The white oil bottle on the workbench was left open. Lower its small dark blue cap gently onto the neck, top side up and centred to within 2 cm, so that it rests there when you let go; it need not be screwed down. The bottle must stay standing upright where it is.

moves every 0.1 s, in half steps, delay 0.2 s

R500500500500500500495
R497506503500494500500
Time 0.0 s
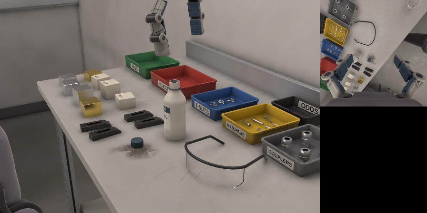C524 R510543409516599503445511417106

R491516509498486499492
R485526515497476497500
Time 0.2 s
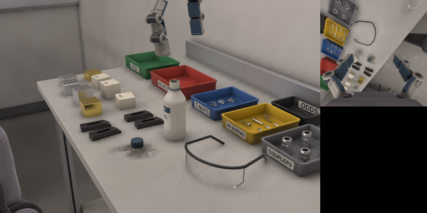C524 R509544410516599503446511417101

R480532520495468496496
R477536523495464496500
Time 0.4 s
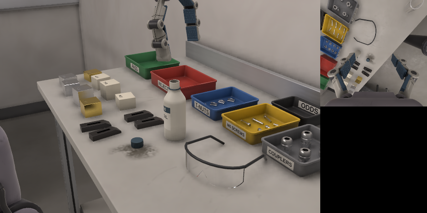C524 R508545411516599503451510414097

R474538524495464496495
R474536524495464496500
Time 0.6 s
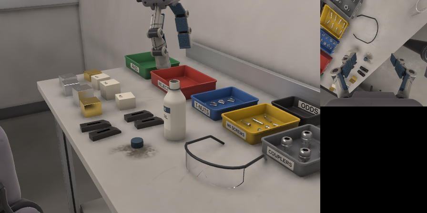C524 R506549413517598503462510408093

R474536524497464497496
R474536524498464495500
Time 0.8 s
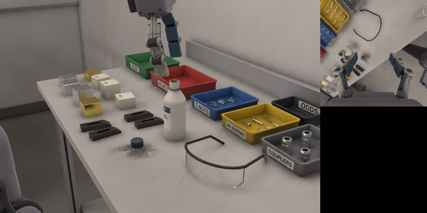C524 R503553416519598504476508403088

R474534524498464495495
R474534524498464495500
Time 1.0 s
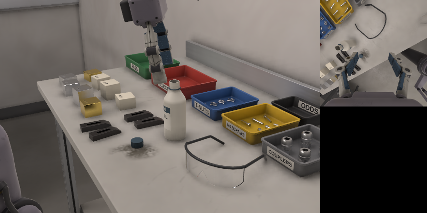C524 R500558419520598506493507401083

R474536524498464495496
R474536524500464496500
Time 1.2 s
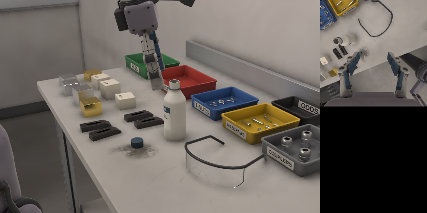C524 R498561421521598507503506400078

R474536524500464496495
R474536524501464494500
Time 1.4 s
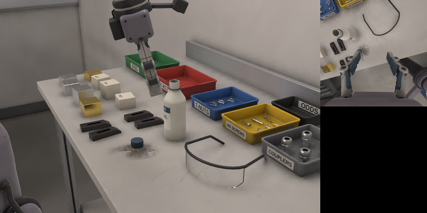C524 R495565423522597509516505401074

R476536524501464494496
R477536523501466494500
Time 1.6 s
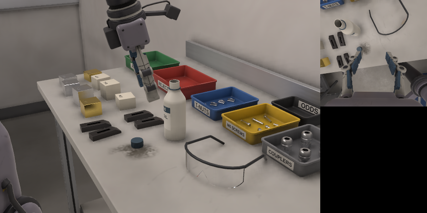C524 R492569426523597512530505405069

R477538523501466494500
R477538523501464494500
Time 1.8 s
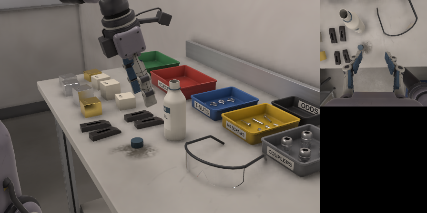C524 R490573429523596515542504410065

R479538523502464496500
R480538524502464496500
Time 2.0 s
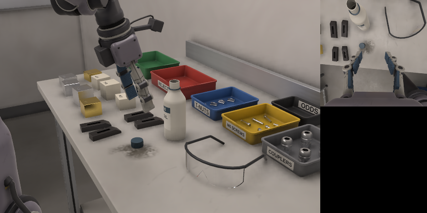C524 R487577431524595518554503416065

R482540525502464495500
R486542522502464495500
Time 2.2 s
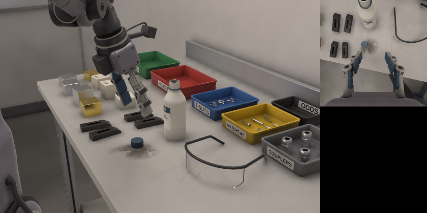C524 R485581434522595522565502424065

R487542520504464495500
R491538520504468495500
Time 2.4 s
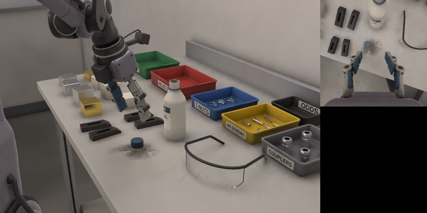C524 R483586436521594525575501434065

R494534517503474497500
R499526513503484499500
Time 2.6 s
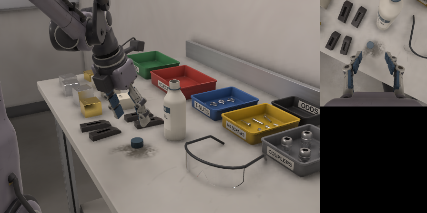C524 R481591439519593530584500446065

R501520507
R503512503
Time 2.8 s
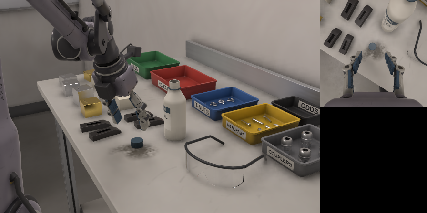C524 R481594440518593532587500451065

R501508503
hold
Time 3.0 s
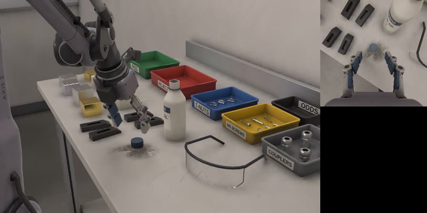C524 R481596441517593533588500453065

hold
R500502500
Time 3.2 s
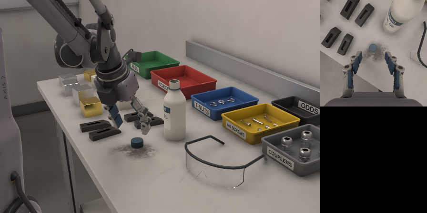C524 R481596441517593533588500452065

R502518505
R504536511
R507544514
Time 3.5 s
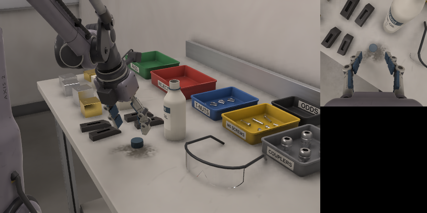C524 R481597441517593533588500452065

R507542514
R506532511
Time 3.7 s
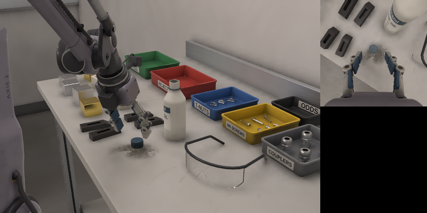C524 R482600442517593533588500452065

R503520508500500500460
R501512503500500500460
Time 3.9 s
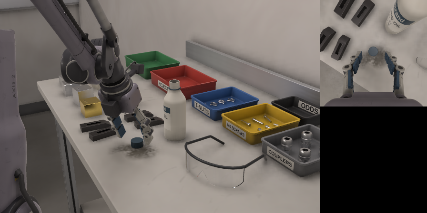C524 R483605444517593533588500452065

R501506503500500500460
R499502502498500499467
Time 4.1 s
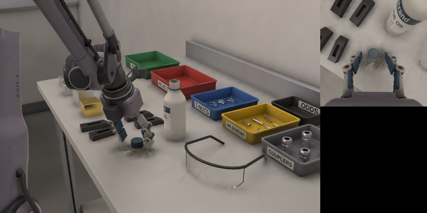C524 R483608445517593533588500452065

R500500500
hold
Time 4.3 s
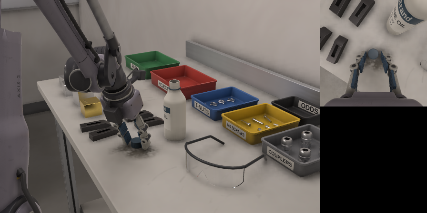C524 R483608445517593533588500452030

hold
hold
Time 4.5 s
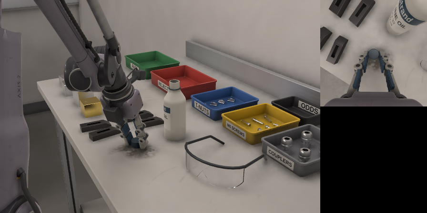C524 R483608445518593532588500452029

hold
R502478501500502500500
R505454502500504500500
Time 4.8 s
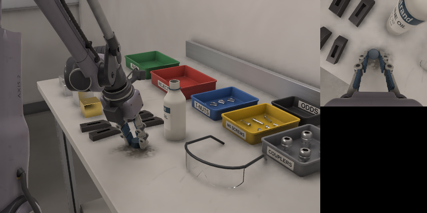C524 R483608445518593532588500452029

R511430505500506500500
R517414506502508501500
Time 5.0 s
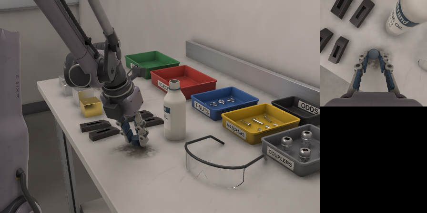C524 R483605445518593532587500451029

R523408508502510501500
R526408511500510500500
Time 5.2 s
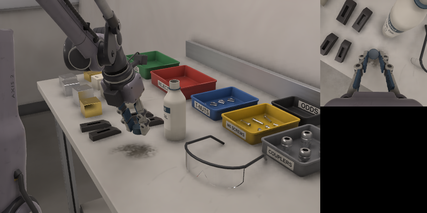C524 R485597446519593531586500449029

R531410514500510500500
R537412514501510498500
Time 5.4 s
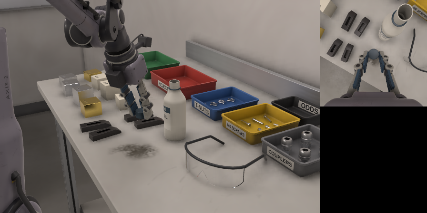C524 R487587447519593531584500446029

R546418519501508498500
R554428522501506498500
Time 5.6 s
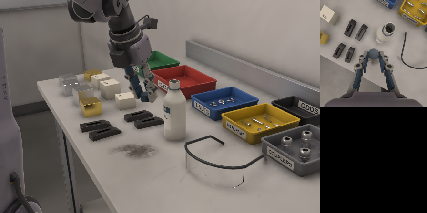C524 R491577448520593530582500443029

R556456523
R550486520
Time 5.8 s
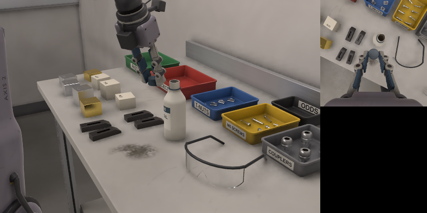C524 R496568450522593529581500441029

R534506513
R515516507
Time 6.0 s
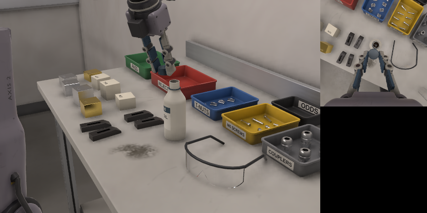C524 R502565452522593529580500440029

R504512502
hold
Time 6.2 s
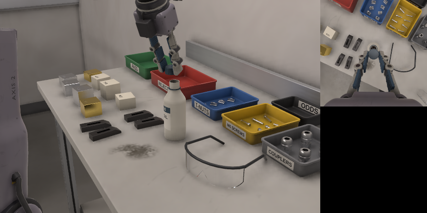C524 R505566453522593529580500440029

hold
hold
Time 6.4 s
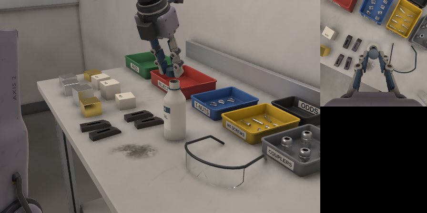C524 R505567453522593529580500440029

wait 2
R504506506
R507512514
R508514512
R504512506
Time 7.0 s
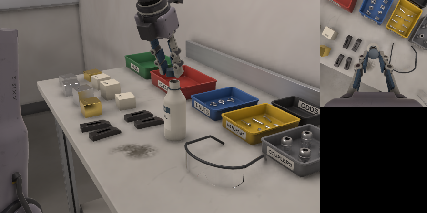C524 R505567454522593529580500440029

R501512503
R499512502
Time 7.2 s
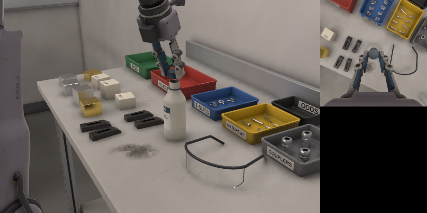C524 R506569455522593529580500440029

R500512500
R500510500
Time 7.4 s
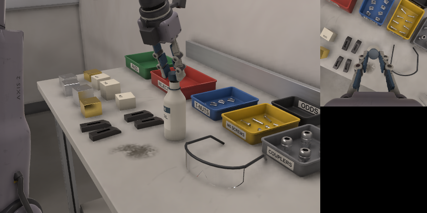C524 R506570455522593529580500440029

R500506500
hold
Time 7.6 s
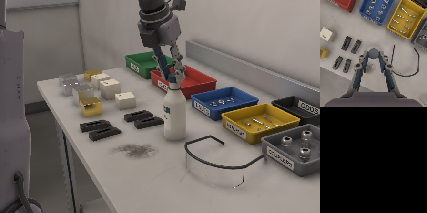C524 R506572456522593529580500440029

hold
hold
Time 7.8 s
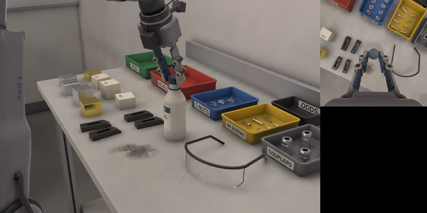C524 R506572456522593529580500440029

R500506500
R500512500500500500517
hold
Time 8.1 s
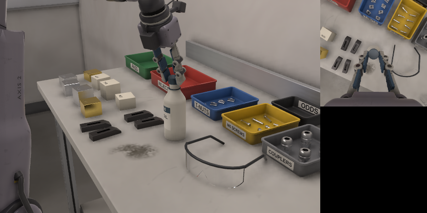C524 R506572456522593529580500440029

hold
R500500500
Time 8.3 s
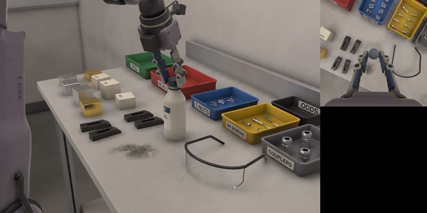C524 R506574456522593529580500440040

R499496497499500502514
R494478493
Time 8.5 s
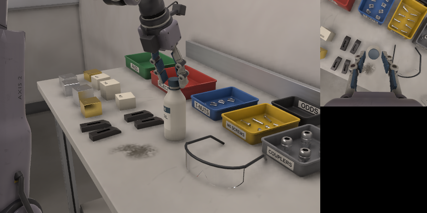C524 R506574456522593529580500440046

R490456487497500503513
R484430477
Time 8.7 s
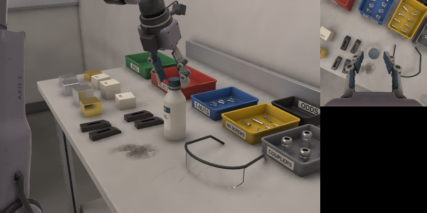C524 R506573455522593529580500440060

R478412471497500503500
R479418473
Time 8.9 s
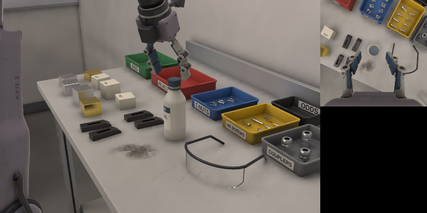C524 R504567453521594528580500440070

R483434479
R492464488
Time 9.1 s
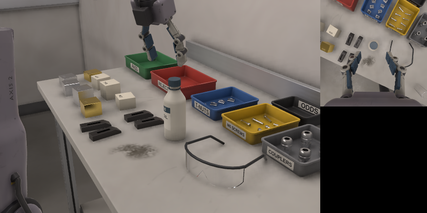C524 R502557450520594527580500440070

R497488497
hold
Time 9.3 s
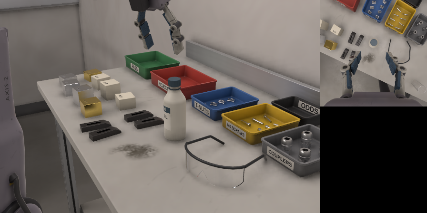C524 R500551448520594527580500440070

hold
hold
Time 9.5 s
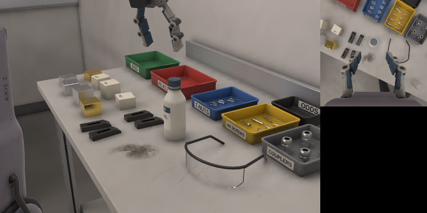C524 R500551448520594527580500440070

hold
hold
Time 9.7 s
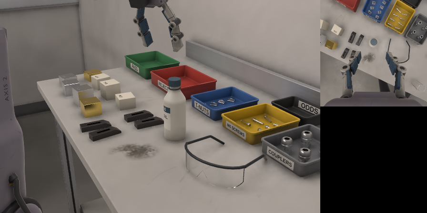C524 R500551448520594527580500440070

hold
hold
